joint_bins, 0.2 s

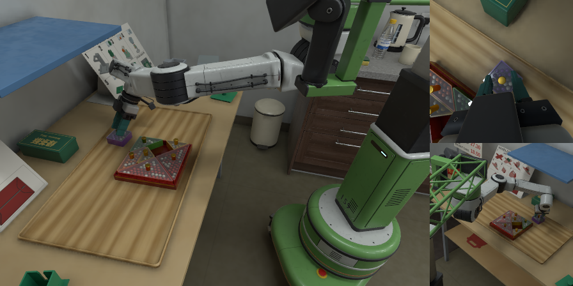R joints -4 84 102 68 -57 -79 -97, 921 -248 60, 46 22 -86, 43 -90 0, 42. Torso joints 412. Base. Camera 694 608 667, -14 -76 -63, -99 15 4

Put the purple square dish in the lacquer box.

128 127 128 126 129 129 129 5 128 128 128 128
